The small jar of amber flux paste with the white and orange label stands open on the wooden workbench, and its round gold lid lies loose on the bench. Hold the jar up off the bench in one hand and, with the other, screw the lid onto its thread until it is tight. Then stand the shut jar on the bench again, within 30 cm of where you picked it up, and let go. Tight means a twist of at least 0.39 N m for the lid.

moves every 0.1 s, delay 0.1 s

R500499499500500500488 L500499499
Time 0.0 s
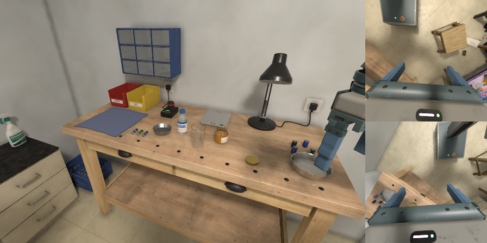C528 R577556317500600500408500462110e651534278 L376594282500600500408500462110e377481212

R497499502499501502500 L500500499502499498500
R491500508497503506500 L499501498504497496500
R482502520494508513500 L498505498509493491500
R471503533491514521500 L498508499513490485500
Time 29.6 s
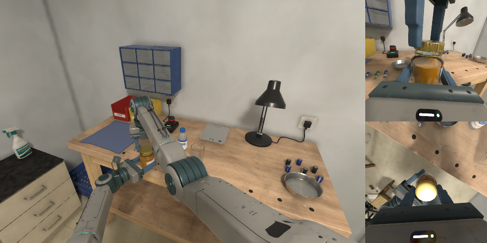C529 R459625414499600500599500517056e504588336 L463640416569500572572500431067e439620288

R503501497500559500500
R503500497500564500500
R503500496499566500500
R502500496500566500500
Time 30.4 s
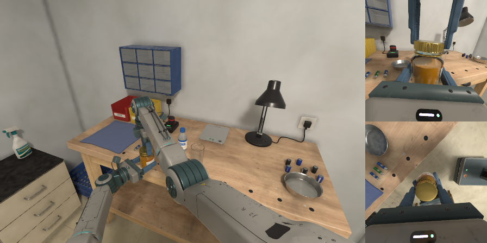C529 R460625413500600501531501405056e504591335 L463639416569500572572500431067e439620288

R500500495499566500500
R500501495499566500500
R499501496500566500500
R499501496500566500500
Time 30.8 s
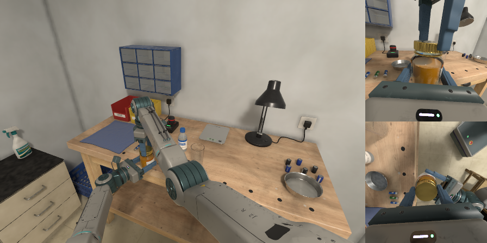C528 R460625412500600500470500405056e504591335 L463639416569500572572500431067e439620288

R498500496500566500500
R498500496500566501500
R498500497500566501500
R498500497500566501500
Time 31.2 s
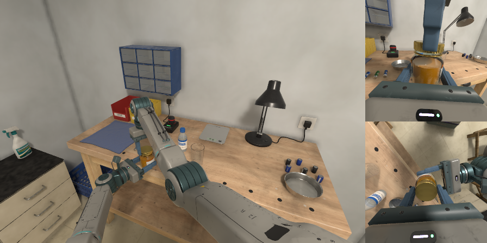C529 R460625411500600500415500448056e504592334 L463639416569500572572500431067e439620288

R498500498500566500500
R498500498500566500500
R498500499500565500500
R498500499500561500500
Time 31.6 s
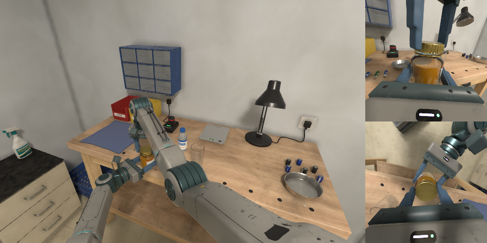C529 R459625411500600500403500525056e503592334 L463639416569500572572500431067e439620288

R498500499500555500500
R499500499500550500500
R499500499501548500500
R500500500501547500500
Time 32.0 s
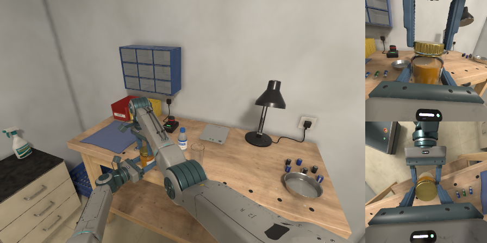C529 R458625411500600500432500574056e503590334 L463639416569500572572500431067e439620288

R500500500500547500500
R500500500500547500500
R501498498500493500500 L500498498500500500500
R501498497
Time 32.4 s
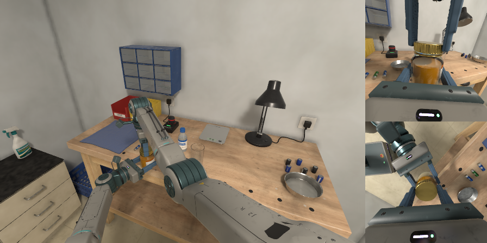C528 R458625412500600499468501595056e503589335 L463639416570500572572500430065e439620288

hold
L501498496
hold
R500498497500501500500
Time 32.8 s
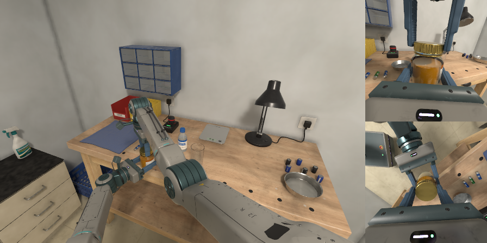C528 R458625412500600500448500585056e503590335 L463639416569500572572500431065e439620288

R500498498500516500500
R500498499500528500500
R500497499500527500500
R500498499501518500500
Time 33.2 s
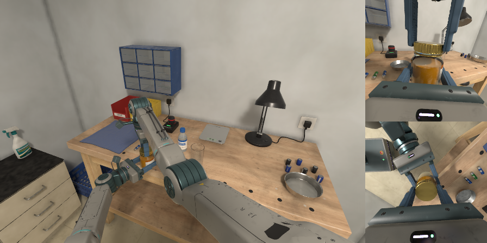C529 R458625412500600499462501592056e503590335 L463639416571500571571500429065e439619289

R501497498501509500500
hold
hold
R501498498501503500500
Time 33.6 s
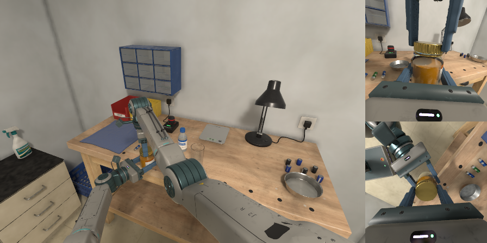C529 R458625412500600499471501596056e503590335 L463639416571500570570500429065e438619289

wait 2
L500498498500499500535
R501498499501502500500 L499498497
R504497502 L496498495500500500500
R509497507501502500500 L492498491
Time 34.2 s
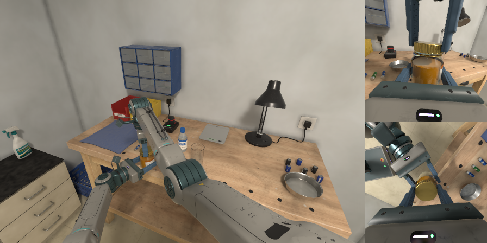C529 R458625412500600500473500596056e503590335 L463639416571500570570500429091e438619289

R518495513500502500500 L487498485
R527492520500504500500 L483498480
R539487523500506500500 L484498480
R549482524500507500500 L487498483
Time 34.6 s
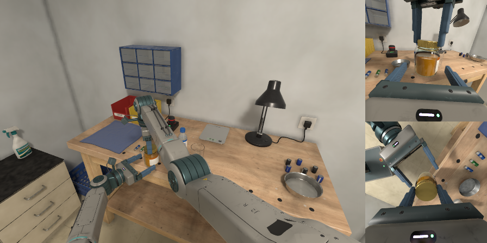C528 R465624418500600500476500597056e507586338 L459639411571500570570500429100e438625284

R557477522501507500500 L492498489
R561473520501507499500 L496498493
R564473519502507499500
R565472519503507500500
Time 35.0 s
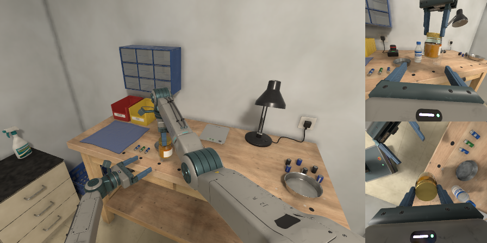C529 R481618424500600500483500599056e514586342 L456639409571500570570500429100e437628282

R565473519504507501500
R565474519505508501500
R566477519506508501500
R567480518506508500500
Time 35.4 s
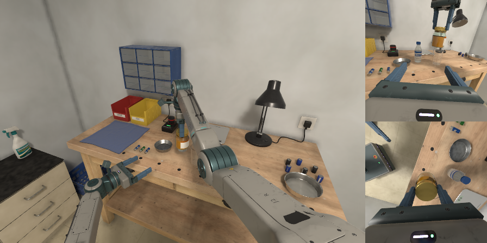C529 R501611431500600505491495600056e526586346 L456639409571500570570500429100e437628282

R569485515506508500500
R569490512505508499500
R570498508503508499500
R568507504501508499500
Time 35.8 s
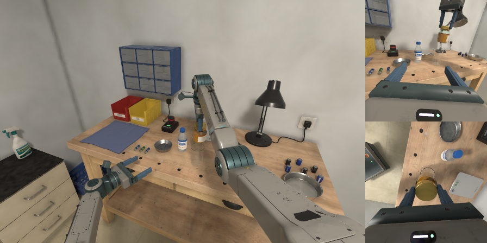C529 R523607437500599511500489599056e538588349 L456639409571500570570500429100e437628282

R564519499499507499500
R559530494497507499500
R549542490496506499500
R541550487495505500500
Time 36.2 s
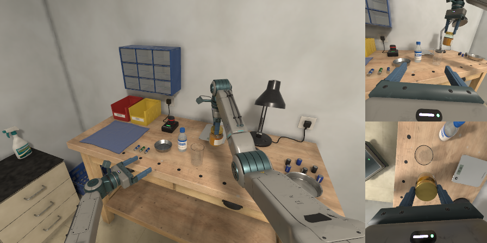C529 R543614437502600509508491599056e551592349 L456639409571500570570500429100e437628282

R530556485494505501500
R522559485494504501500
R515556486495503501500
R509550489497502501500
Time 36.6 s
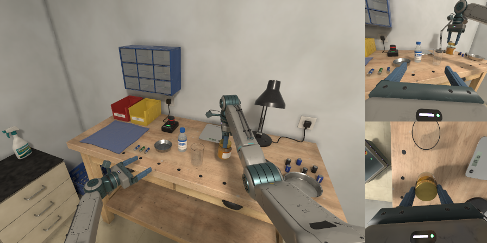C529 R553635433501600502513498599056e561603344 L456639409571500570570500429100e436628282

R505539492
R502529495
R500517497
R499509497
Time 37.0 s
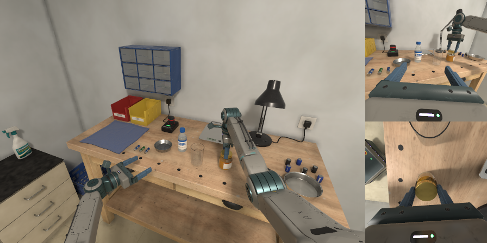C529 R555646432500600501514499599056e562607342 L456639409571500570570500429100e436628282

R499503497
hold
hold
hold
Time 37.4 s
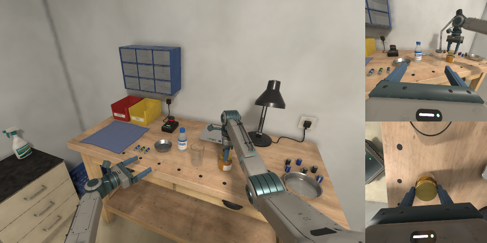C528 R555648432500600501514499599056e562608342 L456639409571500570570500429100e437628282

hold
hold
L499498499
hold
hold
L499498499
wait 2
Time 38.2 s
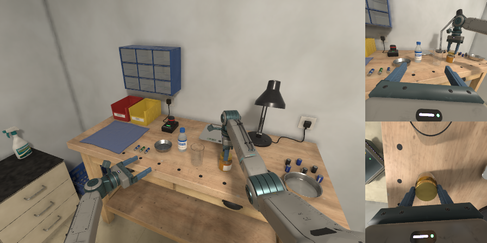C528 R555648432500600501514499599056e562608342 L456639409571500570570500429100e436627282

hold
R500499498500500501529
hold
hold
hold
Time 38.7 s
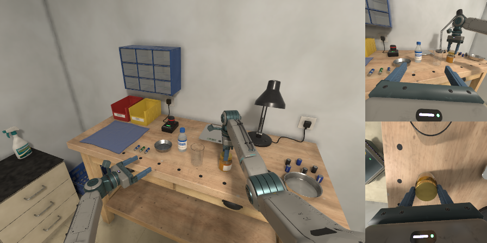C528 R555648432500600501514499599059e563608342 L456639409571500570570500429100e436627282

hold
hold
R499496499
R499490499
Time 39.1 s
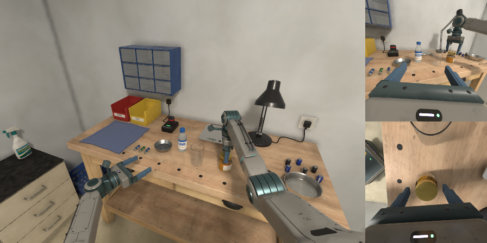C528 R555648432499600501514499599085e563608342 L456639409571500570570500429100e436627282

R499483499
R499470498
R500461498
R500460498
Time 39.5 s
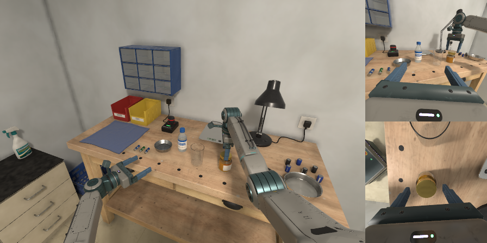C528 R554643432499600501514499599085e562607342 L456639409571500570570500429100e436627282

R500467498
R500479498
hold
hold
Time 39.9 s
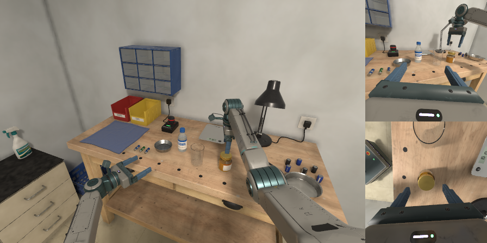C528 R555633432499600501514499599085e563603344 L456639409571500570570500429100e436627282

hold
hold
hold
R499497498
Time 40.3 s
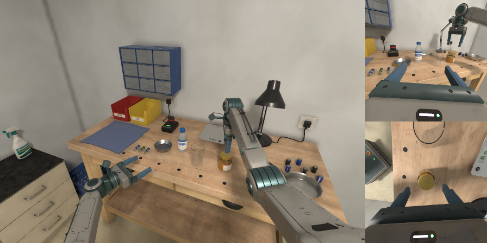C528 R555633432499600501514499599085e563603344 L456639409571500570570500429100e436627282

hold
hold
R499498498
hold
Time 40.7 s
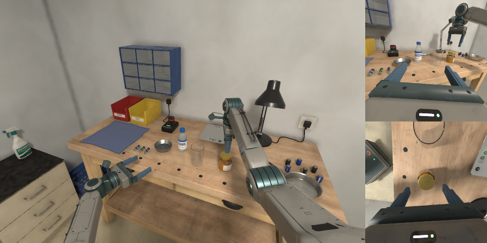C528 R555633432499600501514499599085e563603344 L456639409571500570570500429100e436627282

R499498498
done
